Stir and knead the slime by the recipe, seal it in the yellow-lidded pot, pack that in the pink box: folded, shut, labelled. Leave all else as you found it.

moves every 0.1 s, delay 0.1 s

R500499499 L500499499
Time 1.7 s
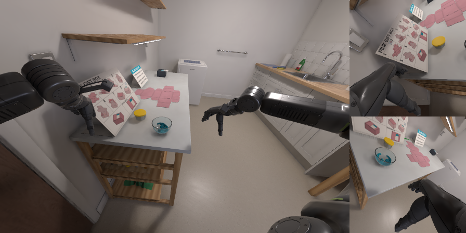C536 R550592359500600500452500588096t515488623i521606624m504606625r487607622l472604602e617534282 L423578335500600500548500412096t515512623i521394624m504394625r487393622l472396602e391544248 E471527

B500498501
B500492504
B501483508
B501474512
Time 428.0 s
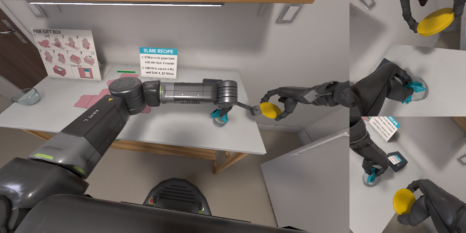C555 R594594321500600500486500599073t516506624i524593625m506593625r490543556l478542551e628580234 L554615333500600500440500420005t515466625i524446626m506445625r490460565l478461558e459566313 E507550

L499500499
hold
L499502499
L501506500
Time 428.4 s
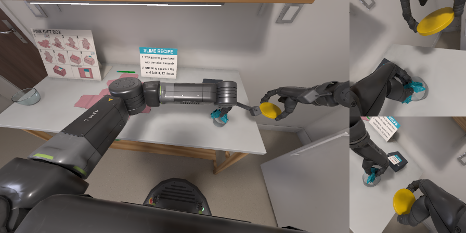C555 R594594321500600500486500599073t516506624i524593625m506593625r490543556l478542551e628580234 L554615333500600500440500420005t515466625i524446626m506445625r490460565l478461558e459567313 E507550

L502510500
L502511499
Rt502538493 L500510499
L499509499
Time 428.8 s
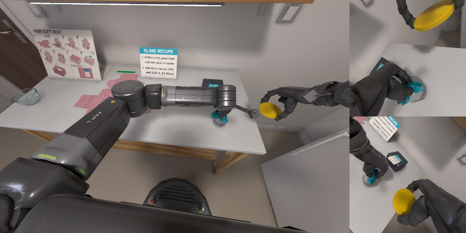C555 R594594321500600500486500599073t516506624i524593625m506593625r490543556l478542551e628580234 L555620333500600500440500420005t515466625i524446626m506445625r490460565l478461558e460569313 E507550

L498510499
L498510499
L498510499
L499510500
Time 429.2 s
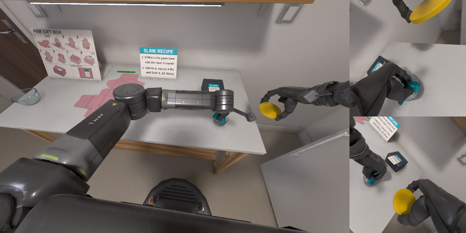C555 R594594321500600500486500599073t516506624i524593625m506593625r490543556l478542551e628580234 L555624333500600500440500420005t515466625i524446626m506446625r490460565l478461558e460572312 E507550

L499510499
L498511499
L497511499
hold
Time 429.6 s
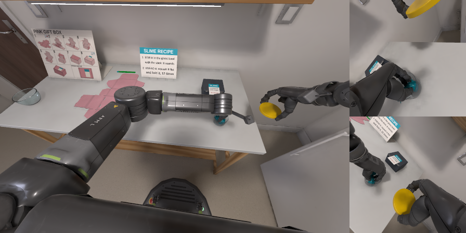C554 R594594321500600500486500599073t516506624i524593625m506593625r490543556l478542551e628580235 L556627333501600501440501420002t515464624i524445626m506449624r490460565l478461558e460574312 E507550

hold
hold
L498503501t501500500i500502500m500496501l500500501
L498499501t500504500i500496500m501492501r500500501e501495501
Rt501538493 L498497501t500508500i500490500m500486501
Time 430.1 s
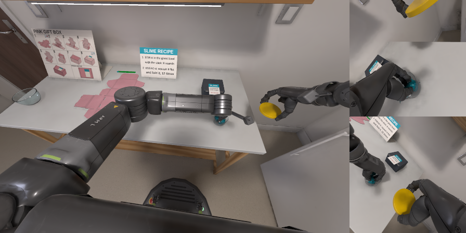C555 R594594321500600500486500599073t516506624i524593625m506593625r490543556l478542551e628580234 L555627333500600501440501420002t515464624i524444626m506448624r490460565l478461559e460573312 E507550

L498496500t500510500i500487500r500500501
L498496499t500512501i500491500m500484502
L498496499t500515501m500483502
L499496500t500518502m500483502
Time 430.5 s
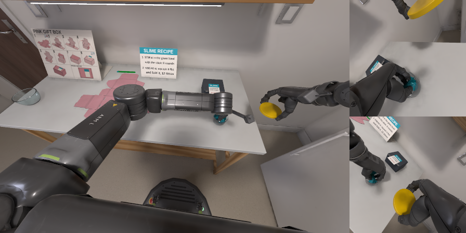C555 R594594321500600500486500599073t514506624i524593625m506593625r490543556l478542551e628580234 L555625333500600501440501420010t515463622i523435626m506441623r490460566l478461559e460572312 E507550

L499497500t500519502i500496499m500484502
L499497500t500518502m500484503
L499496500t500519503m501484504
L499494500t500520503i501497501m501484504
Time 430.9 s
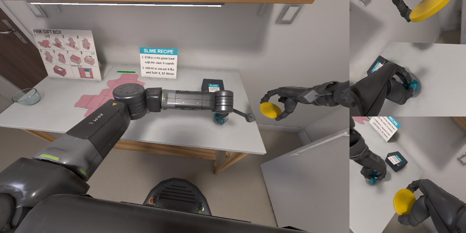C555 R594594321500600500486500599073t514506624i524593625m506593625r490543556l478542551e628580234 L555623333500600500440500420018t515468622i523433624m506436623r490460566l478461559e460571312 E507550

L498491499t500513503i501496501m500488504
L498485499t501499500i500501500m500497501r500500499
L498480499t501488498i499504499m500506499r500500497l501500498
Rt504538493 L499475499t502478494i499508498m500512496
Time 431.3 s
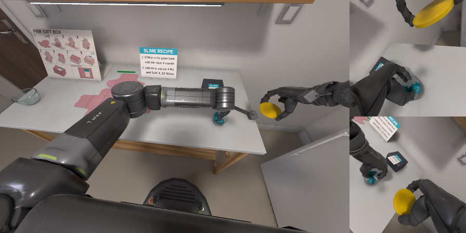C555 R594594321500600500486500599073t514506624i524593625m506593625r490543556l478542551e628580234 L555618333500600500440500420024t516471624i524432625m506431625r490460565l478461559e460568313 E507550

L498474499t501481494i499508498m499511496r500500497l501499497
L490478498t499509502i501499501m500498501r500500502l500500502
L480482496r500500502l500500502e483489505
L465488494i501495502e468492507
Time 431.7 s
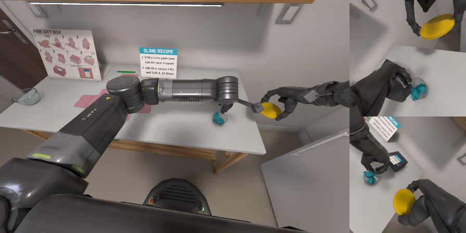C555 R594594321500600500486500599073t514506624i524593625m506593625r490543556l478542551e628580234 L551609332500600500440500420016t515467623i524435625m506435624r490460565l479460559e456564315 E507550

L454493492r500500501e458497506
L447496492r500500501l500501501e452500503
L447495491499500500500e450499500
L447495491e450499497
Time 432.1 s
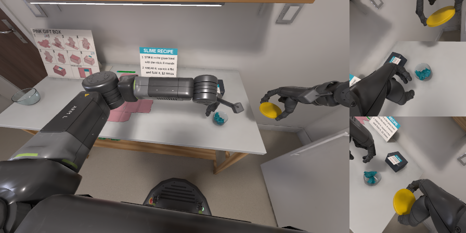C555 R594594321500600500486500599073t514506624i524593625m506593625r490543556l478542551e628580234 L531607329501600500440501420025t515473624i524433625m506433625r490460566l478461560e437563316 E507550

L451496491e454499494
L469497494
L487499497
hold
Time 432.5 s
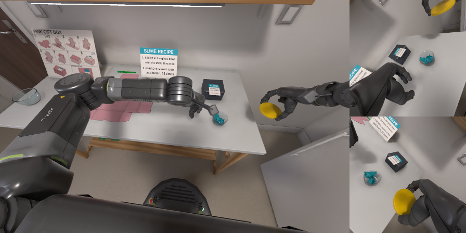C554 R594594321500600500486500599073t514506624i524593625m506593625r490543556l478542551e628580234 L518606327501600500440500420025t515473624i524433625m506433625r490460566l478461560e424563314 E507550

hold
hold
hold
Rt505538493i497477500
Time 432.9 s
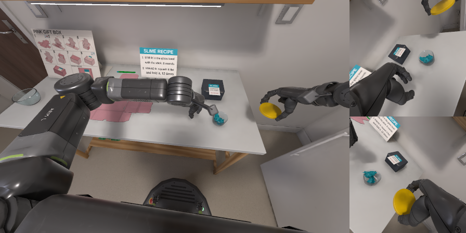C555 R594594321500600500486500599073t514506624i524593625m506593625r490543556l478542551e628580234 L518607327500600500440500420025t515473624i524433625m506433625r490460566l478461560e424563314 E507550

L497499499
hold
hold
hold
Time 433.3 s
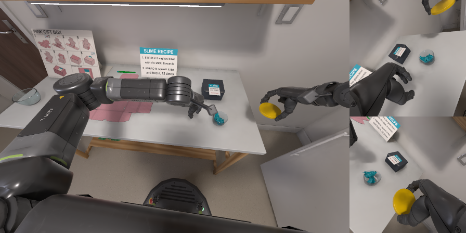C555 R594594321500600500486500599073t517506624i523593626m506593625r490543556l478542551e628580234 L518606327500600500440500420025t515473624i524433625m506433625r490460566l478461560e423563314 E507550

Lt504498500i500495501m500499501
Rt501538493 Lt528485497i501481501m500486504r500501505l501500501
Lt547466485i503452493m500460504r498491535l500500514
Lt547449469i503434475m499431489r493449554l492477540
Lt522442457i501446474m498436479r493405533l482436537
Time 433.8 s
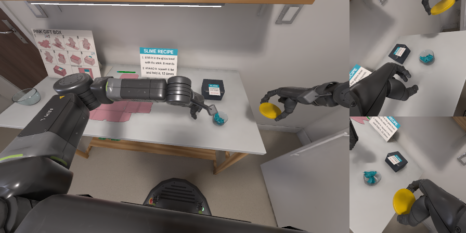C555 R594594321500600500486500599073t516506624i523593626m506593625r490543556l478542551e628580234 L518607327500600500440500420034t552453618i526401625m507407631r490460587l479462568e423563314 E507550

Lt496451461i500473482m498459479r494405498l481418510
Lt491473477i499492493r498441477l486438487
Lt494492494i500500499m499497498r500480484l496478488
Lt498505508i501507506m500526515r501505504l499496496
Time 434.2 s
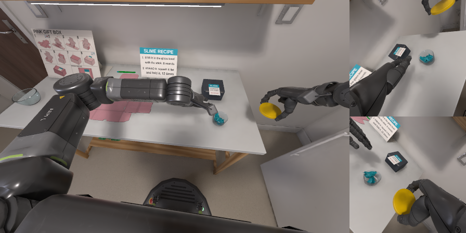C555 R594594321500600500486500599073t516506624i523593626m506593625r490543556l478542551e628580234 L518607327500600500440500420027t562399575i527361602m505354609r482361604l460385593e423563314 E507550

Lt492512515i502513511m500575514r503554522l502517511
Rt500538493 Lt482517517i502525517m501601476r506597498l511560510
Lt475517512i502521513m501578442r507592456l518580479
Lt479511506m501534443r507553441l515561454
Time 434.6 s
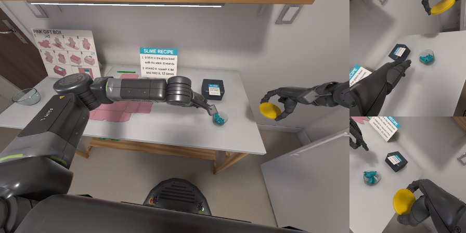C555 R594594321500600500486500599073t515506624i523593626m506593625r490543556l478542551e628580234 L518607327500600500440500420000t549412592i528379616m505445610r484434615l466420604e423563314 E507550

Lt490508504i500507503
Lt497503500m500499491r499500487l504502482
Lt500502500r500499494l501499495
L511503495498500501500t500501499l500499498
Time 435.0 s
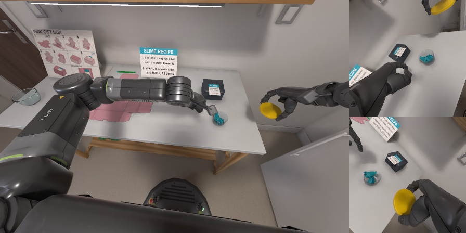C555 R594594321500600500486500599073t513505624i523593626m506593625r490543556l478542551e628580234 L518607327500600500440500420000t533421595i529390621m505460565r490463562l478464557e423563314 E507550

L532511486495500504500
L540519482494500505500
Rt504538493 L529524486496500504500t499500500
L516522494498500502500
